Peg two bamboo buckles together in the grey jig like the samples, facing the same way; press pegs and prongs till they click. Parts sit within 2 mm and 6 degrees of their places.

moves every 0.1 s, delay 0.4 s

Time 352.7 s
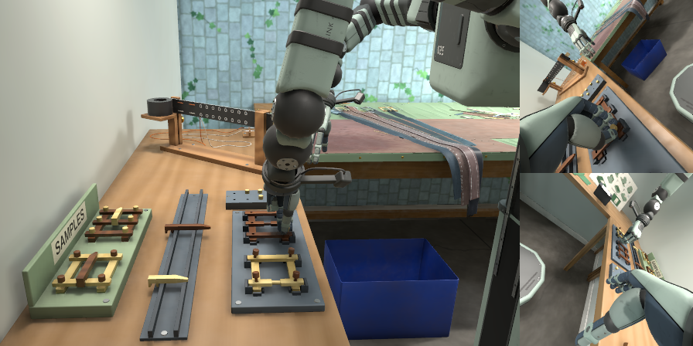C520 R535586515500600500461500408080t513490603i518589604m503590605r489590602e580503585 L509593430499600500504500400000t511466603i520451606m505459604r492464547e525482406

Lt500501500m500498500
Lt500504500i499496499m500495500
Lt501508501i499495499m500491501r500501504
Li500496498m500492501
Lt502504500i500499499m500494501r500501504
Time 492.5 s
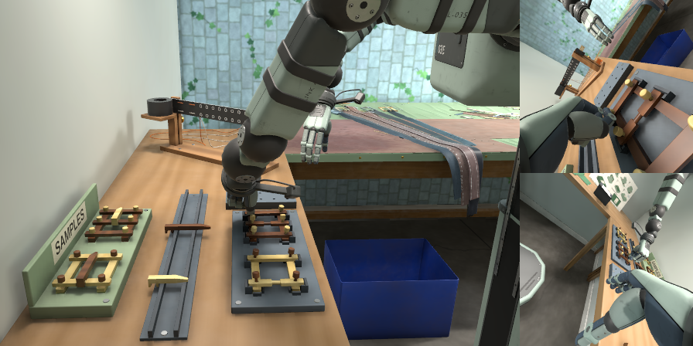C520 R535586514500600500461500408080t513490603i518589604m503590605r489590602e580503584 L490598448489598516502517401000t529443584i517465554m504466554r492468549e524499389

L502494496
L502496490t501495495
L502498482t501492492
L502499478t500492492
L502500479
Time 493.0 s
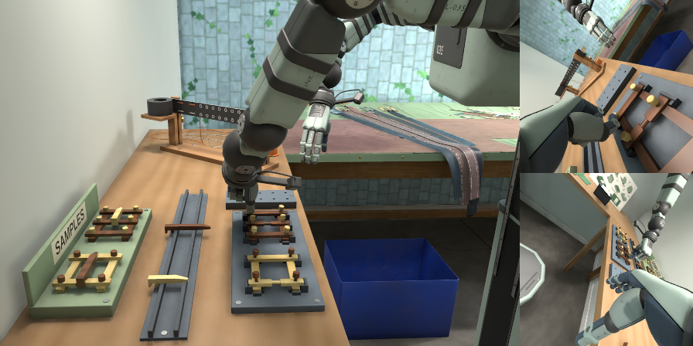C520 R535586514500600500461500408080t513490603i518589604m503590605r489590602e580503585 L491595448489598515502515401000t528454594i517465554m504466554r492468549e524495389

L502500483
L502500490
L502501496t500499499
L501502499
L500503499
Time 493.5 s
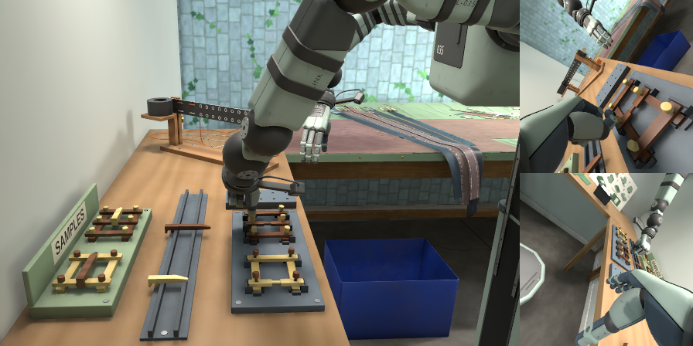C520 R535586514500600500461500408080t513490603i518589604m503590605r489590602e580503585 L491594439489598515503515401000t529446586i517465554m504466554r492468549e525494384

L500503499
L501503498
L501503497
L501503497
L501504498
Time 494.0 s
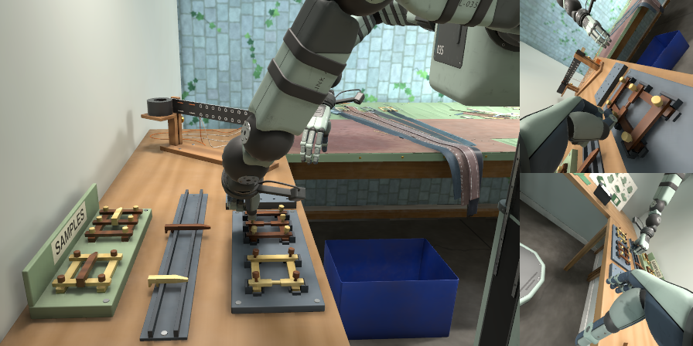C520 R535586514500600500461500408080t513490603i518589604m503590605r489590602e580503585 L491595437489598515502515401000t529446586i517465554m504466554r492468549e526495383

L501506498
L501507498t500501502
L501507499
L501508499
L502509500t500502504
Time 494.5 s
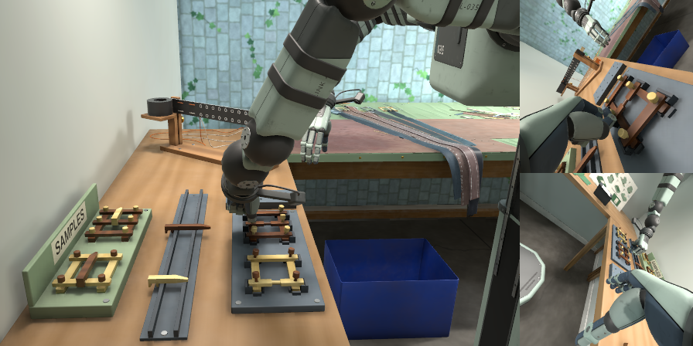C520 R535586514500600500461500408080t513490603i518589604m503590605r489590602e580503585 L491596437489598515502516401000t529444583i517465553m504466554r492468549e526496383

hold
L503508501
Lt501504506
Lt501504507
Lt501505508
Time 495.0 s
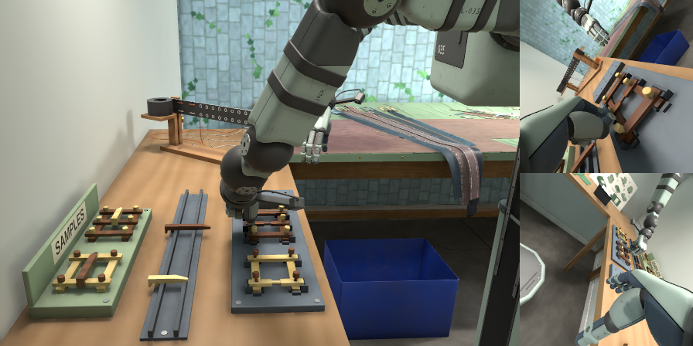C520 R535586514500600500461500408080t513490603i518589604m503590605r489590602e580503584 L491598436489598516502516401000t529443581i517464553m504466554r492468549e526498383

hold
Lt500506509
L503509501t500507510
L503510501
Lt500508510
Lt500509510
L502509499t500510511
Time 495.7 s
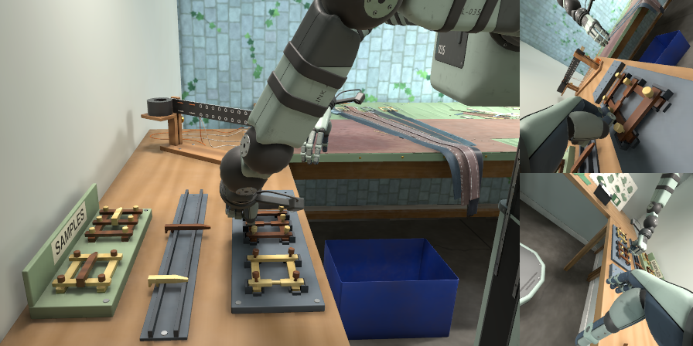C520 R535586514500600500461500408080t513490603i518589604m503590605r489590602e580503584 L491598436489598517502517401000t529442581i517464553m504466554r492468549e526498382

Lt500511511
Lt500511512
Lt500512512
L502506499t500513512
L502499500t500513513
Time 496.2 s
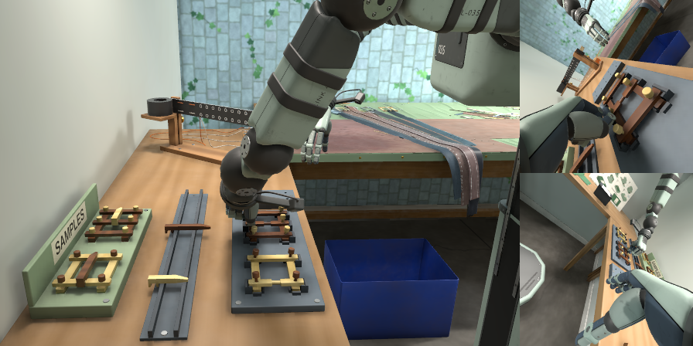C520 R535586514500600500461500408080t513490603i518589604m503590605r489590602e580503584 L491598436489598517502517401000t529442583i517464554m504466554r492468549e525499383

L502494501t500513512
L502491501t500512510
L502492499t500511508
L502494496t500507504
L502497490t500498498
L503498483t500491493
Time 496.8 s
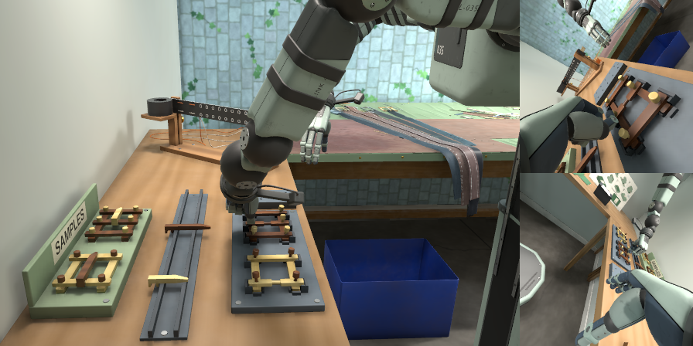C520 R535586515500600500461500408080t513490603i518589604m503590605r489590602e580503584 L491596437489598516502516401000t529449591i517465554m504466554r492468549e526496383

L504499478t500490492
L504500479t500493494
L503500484t500495495
L502500490
L501501495
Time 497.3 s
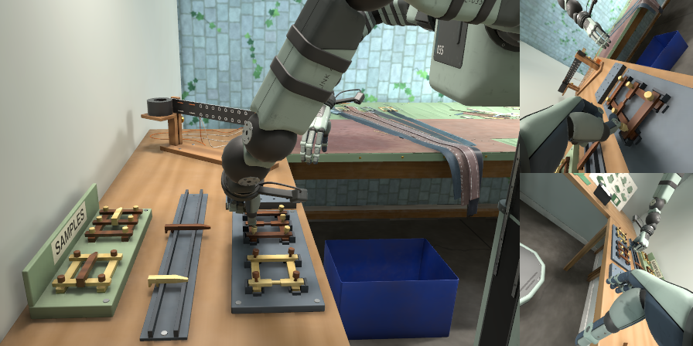C520 R535586514500600500461500408080t513490603i518589604m503590605r489590602e580503585 L491594432489598515502515401000t529451592i517465554m504466554r492468549e527493381

L501502499
L501503500
L500503499
L499503498
L499503498
